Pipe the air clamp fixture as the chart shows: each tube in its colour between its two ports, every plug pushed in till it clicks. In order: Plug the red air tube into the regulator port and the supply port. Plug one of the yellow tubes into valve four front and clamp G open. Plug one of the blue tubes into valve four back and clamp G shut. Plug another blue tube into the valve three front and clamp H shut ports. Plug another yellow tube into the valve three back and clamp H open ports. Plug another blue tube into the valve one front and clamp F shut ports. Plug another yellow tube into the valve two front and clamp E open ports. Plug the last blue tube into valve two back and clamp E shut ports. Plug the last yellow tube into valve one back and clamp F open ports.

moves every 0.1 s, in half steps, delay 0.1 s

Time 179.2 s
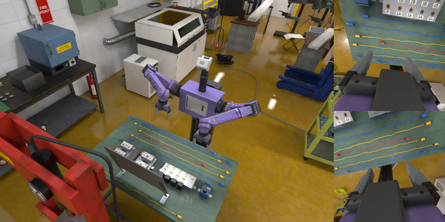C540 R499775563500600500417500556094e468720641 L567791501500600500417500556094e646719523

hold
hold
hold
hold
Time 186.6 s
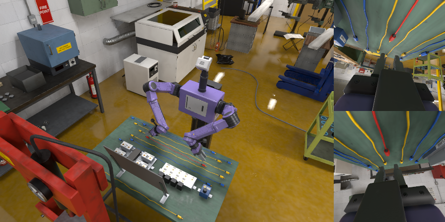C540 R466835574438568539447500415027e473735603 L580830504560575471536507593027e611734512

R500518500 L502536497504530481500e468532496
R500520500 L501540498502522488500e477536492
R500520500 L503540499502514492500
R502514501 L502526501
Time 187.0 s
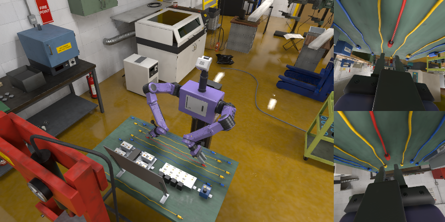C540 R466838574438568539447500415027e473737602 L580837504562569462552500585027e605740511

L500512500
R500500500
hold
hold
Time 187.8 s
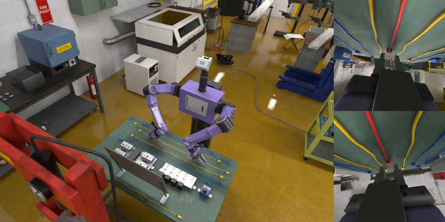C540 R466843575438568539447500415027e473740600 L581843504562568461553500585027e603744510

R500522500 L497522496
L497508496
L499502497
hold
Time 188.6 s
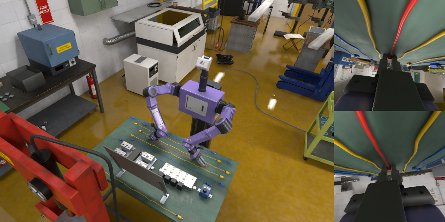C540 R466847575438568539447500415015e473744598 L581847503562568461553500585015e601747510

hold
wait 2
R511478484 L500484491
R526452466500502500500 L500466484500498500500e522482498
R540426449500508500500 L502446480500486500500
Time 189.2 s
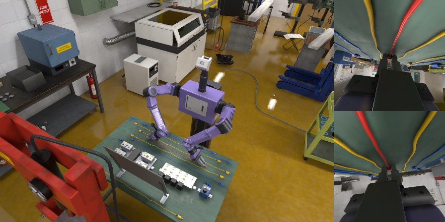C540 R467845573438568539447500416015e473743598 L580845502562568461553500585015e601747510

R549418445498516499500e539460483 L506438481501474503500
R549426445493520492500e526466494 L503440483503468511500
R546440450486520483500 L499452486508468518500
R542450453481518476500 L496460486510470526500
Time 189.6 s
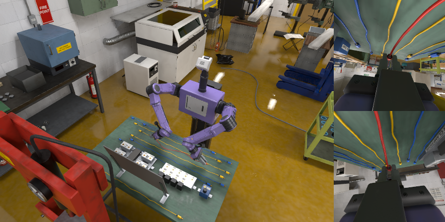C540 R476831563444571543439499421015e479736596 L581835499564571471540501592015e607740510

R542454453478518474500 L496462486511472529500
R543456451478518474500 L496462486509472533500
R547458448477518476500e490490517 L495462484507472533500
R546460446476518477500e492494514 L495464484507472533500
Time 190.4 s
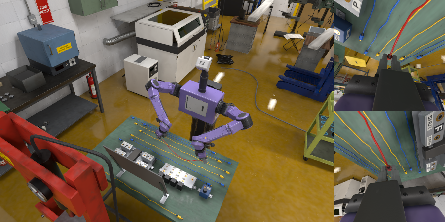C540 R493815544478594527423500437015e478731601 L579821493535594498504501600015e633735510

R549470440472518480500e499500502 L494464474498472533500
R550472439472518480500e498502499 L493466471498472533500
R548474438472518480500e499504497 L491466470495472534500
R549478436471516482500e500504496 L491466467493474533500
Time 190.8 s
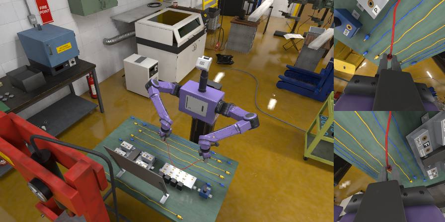C540 R502810533492599512416500446015e478730601 L578814488514599501486501599015e645737512

R550480434470516483500e503504495 L492468466493474533500
R553482433468518484500e504504493 L494470462490474534500
R550484434468518484500 L495472460489472533500
R551486432468518484500 L495474456487472532500
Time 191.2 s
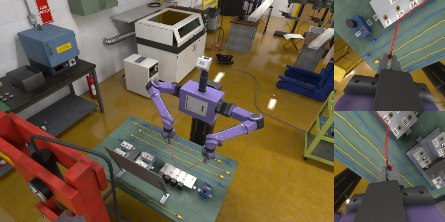C540 R511806521503600494410500455015e479731600 L576808481493600496469501595015e655740514

R550488431468516487500 L492478452487474532500
R555492425465512485500 L491484447485482535500
R561494419462506486500e510516478 L491486442482490536500
R564494414459502484500 L491490438481496538500
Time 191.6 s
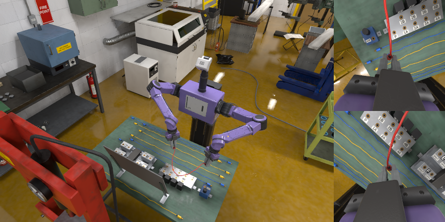C540 R521804508511596473407501464015e481731597 L575805472474595486455501589015e663744517

R566494411458500486500 L493492434479500538500
R566494411457500483500 L493496434478500540500
R569496413457500483500e527522467 L493500434479500538500
R569498413460500485500e535526462 L495506435482500536500
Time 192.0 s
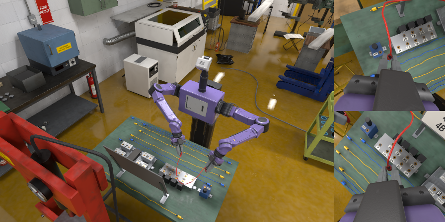C540 R533803492520584450407501464015e484735592 L574803460452584474454501589015e670752519

R570502411467498489500e549532454 L497514439483502530500
R571510409479498493500e566544443 L503534454489502519500
R571526409e578562438 L508554473
R559556427e574572445 L509568491498500503500
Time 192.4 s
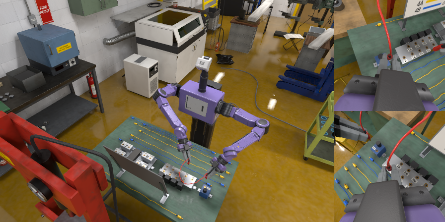C540 R546804475526573437407501464015e493741584 L573807450439572468454501589015e672757520

R541584452e560572458 L507572504
R520600477e537564475 L504570509
R507600492e523556483 L501562507498500499500
R500588500e515544490 L498552503
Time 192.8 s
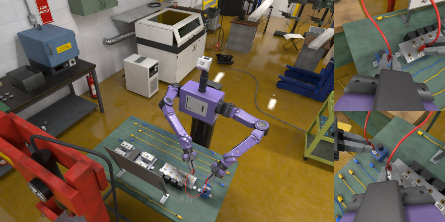C540 R553818466526572436407501464015e504754575 L575820450438572467454502589015e672760519

R499572502e511538492 L499542502
R499544502e507522495 L502526501
Re502508501
hold
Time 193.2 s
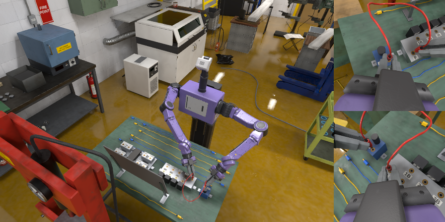C540 R553830466526572436407501464015e506761574 L575827450439572467454502589015e670760518

R499500502
hold
hold
hold
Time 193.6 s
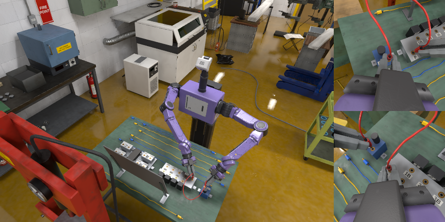C540 R553830467526572436407501464015e506762574 L575827450439572467454502589015e671760518

hold
hold
hold
hold
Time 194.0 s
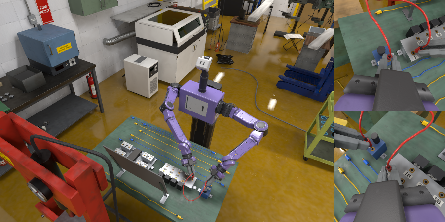C540 R553830467526572436407501464015e506762574 L575827450439572467454502589015e671760518

R500504500499500502500 L498504499
R503510499 L498510499501500498500
R503518499 L500518500
R500522500 L499524502
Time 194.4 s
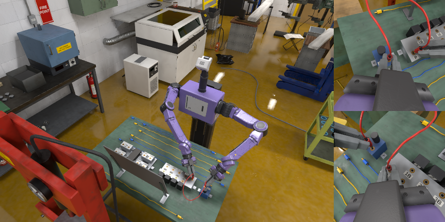C540 R553831467525572436407500463015e507762574 L575828450439572467454502589015e670760518

R498516499 L501518503
R499510502
hold
hold
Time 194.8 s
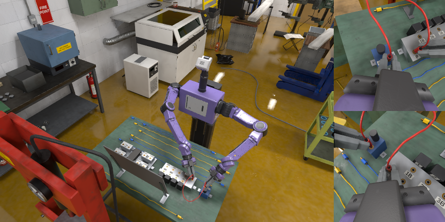C540 R553833467525572435407500464015e508764573 L575830450439572467454502589015e669760517

hold
R500506500 L501506498
R500512500 L499514497
R500522500504500500500 L499522497503500499500
R500528500 L499528497504500497500
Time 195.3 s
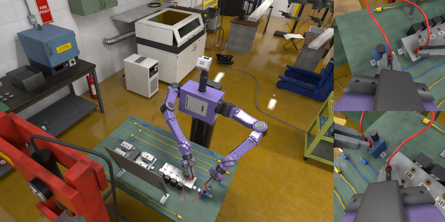C540 R553834467525572435407500464015e508764573 L575831450439572467454502589015e669760517

R501528498 L501528498
R501530498 L501532498
R501532498506500501500 L501536498
hold
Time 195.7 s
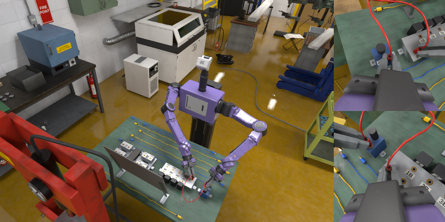C540 R553836467525572435407500464015e509766573 L575832450438571466454502589015e668761516

R501524498
hold
hold
hold
R499516497503500502500 L499518497503500495500
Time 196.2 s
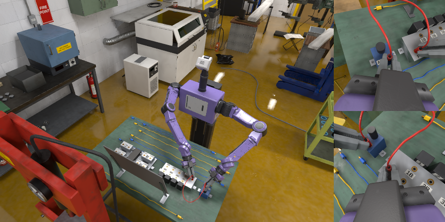C540 R553836467525571435407500464015e509766573 L575833450438571466454502589015e668761516

R499510497500500500500 L499510497502500497500
R499506497 L497506496501500498500
R500502496498498499510 L497502496501500498510
R500502496500500500508 L497502496501500498508
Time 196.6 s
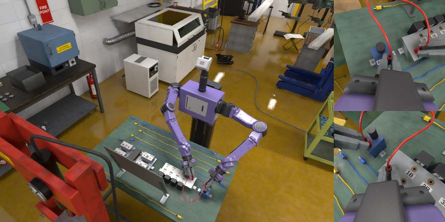C540 R553836467525571434407500464015e508765573 L575833450438571466454502589015e669761516

hold
R500500500500500500500
R500494504e493498501 L503498502
R492476523e476464507 L509490505e515508511
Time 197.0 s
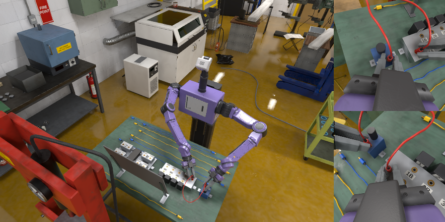C540 R553837466525571434407500464023e508765573 L574833450439572467454502589023e668760516

R480458544503498504500e461430517 L514484508
R457450570512496511500e443414528 L520476513
R438454587522492519500 L523470515498502499500
R421466593529490523500 L527472517500506488500
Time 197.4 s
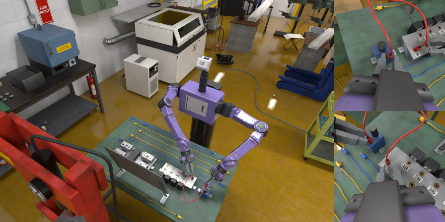C540 R548830474523574437407497463023e502755576 L577830451439572467454502589023e672762519

R415478590530488524500 L527476517499510477500
R413488587530488524500e437470543 L528480516499514465500
R412492584529488523500 L529482518499516461500
R412494584529488523500 L530482519499518456500
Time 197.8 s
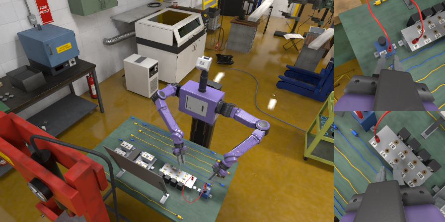C540 R533825491515586452411491455023e490744584 L582826455448580470461509591023e675762522

R410496583529488523500 L530482524501518457500
R410498583530488524500e464478540 L531486526501518457500
R410500583530490524503e467480539 L532490529500518459503
R410500583529490523500e471480536 L534496530499516456500
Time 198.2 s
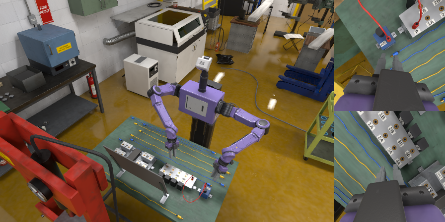C540 R517825505505595468416487447025e482739592 L588823459468591475475518595024e674759521

R409500582529490523500e475478536 L534498530499516456500
R409500582529488523500e478480536 L533500532499518456500
R408500584530488524500e482482533 L531500531500518459500
R409500582529490525500e482482533 L531502531501518457500
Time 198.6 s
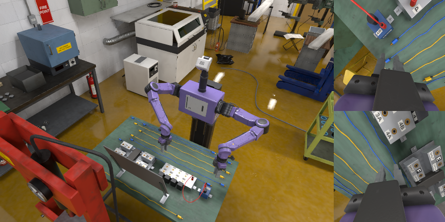C540 R500825520493599484422485439026e476736599 L594822465490597476491523597026e672756519

R409498582529490525500e484482532 L534502530499516456500
R409498582529490523500e487482532 L531504531499516456500
R406498583529490523500e487484532 L531508531498518458500
R408498584529490523500e488486530 L530512528500518459500
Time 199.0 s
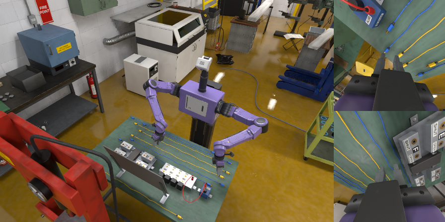C540 R484824535479598500429485432026e473733605 L600823470513596476507524597026e668751517

R409498582529490525500e489488528 L529516525500516459500
R409496582529488525500 L525522521501516457500
R407496581528488525500 L523526517501516457500e445482476
R407498581529490523500 L520528513500518459500
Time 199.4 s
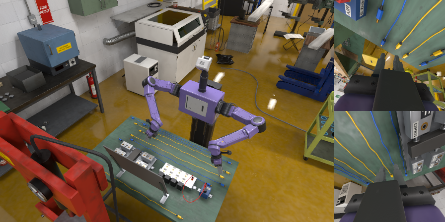C540 R467824549464592514436487424026e471730611 L605826475535590473524519595026e661747515

R407502581529490523500 L516530511500518459500
R408506579529490525500e489500519 L513530510498518458500
R411512578528490525500e487508516 L512530507498516458500
R414524576528490525500e486516508 L511530504500516459500
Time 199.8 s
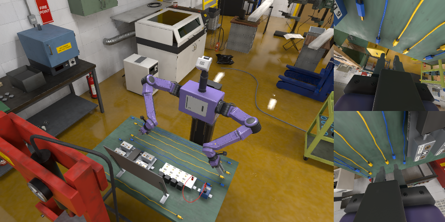C540 R450824564450582526443491418026e469729616 L608832477555577468539511592026e649745510

R417536571529490523500e488522498 L508530502499516461500
R430550560527490522500e491532479 L506530501499514469500
R444562547525490521500e493540467 L504530500498510478500
R465566531518492517500e496544461 L503528499
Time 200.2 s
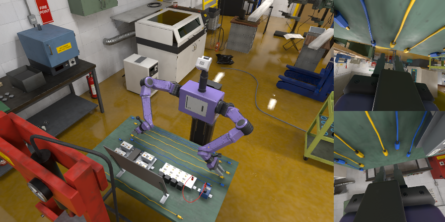C540 R436831576437569535449497414026e466733616 L610837477568563462548501587026e635745506

R481560517510494510500 L503524499500502496500
R493540508504498505500 L502514501
hold
hold
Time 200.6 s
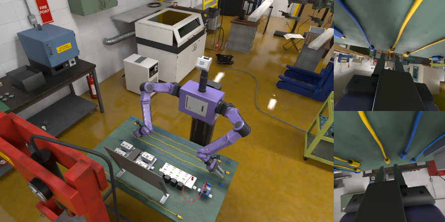C540 R432841579432563538451500413026e466740610 L610841477569561461550499587026e631748505

hold
L500500500
R500502500 L500502500
R499512502502500501500 L502514501501500503500
R500524504501502503500 L503524504501498503500
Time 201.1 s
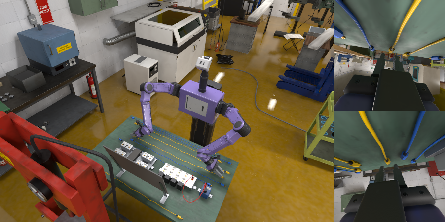C540 R432841579432563538451500413026e466741609 L610841477569561461550500587026e631748505

R500528504 L503530504
R501526503 L502526501e496520495
R500516500 L500516500
hold
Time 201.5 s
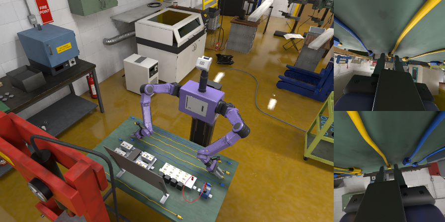C540 R432846579431562539451500413026e466744607 L610846477569562461549500587026e630751504

L500502500
hold
R500502500500500500474 L500502500500500500474
hold
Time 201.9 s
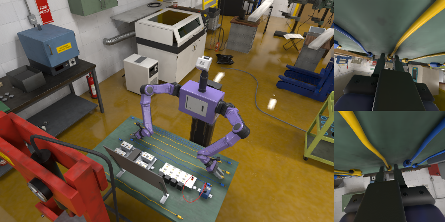C540 R432846579431561539451500413026e466744606 L610846477569561461549500587026e630752504

hold
hold
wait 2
R498484492496502495500 L483484502503498506500
R495468484490504492500 L465464506506498515500
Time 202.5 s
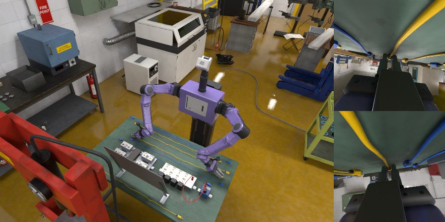C540 R432846579431561539451500413015e466744606 L610846478569561461549500587015e630752504

R494452474482510488500e485470547 L448446508507496524500
R496448475473514483500 L443442512509494530500
R496446470469516478500 L439442512511492534500e535476511
R495448468467516477500 L436446512512492536500e535482511
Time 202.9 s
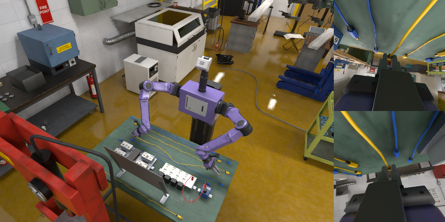C540 R431838575440572535445494417015e464740613 L601837479559573466546503589015e634746506

R494450465467516477500 L432450510512492536500e529486509
R495450463467518477500 L430452511512492536500e521488507
R494450462467518477500 L424454513512492536500e513492505
R494450458467518477500 L422456513512492536500e510494503
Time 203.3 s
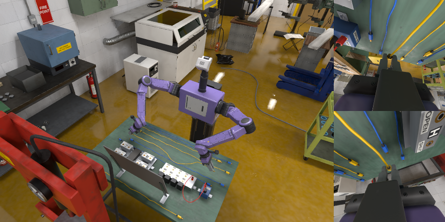C540 R431829568455586524435486425015e461736625 L588828481542587475540507591015e639743508

R491452454466516479500 L420462513512492536500e503498502
R491456451466516479500 L417466513512492536500e502498501
R490458449467516477500 L414470514512492536500e494502499
R489460446467518477500 L413474513511492538500
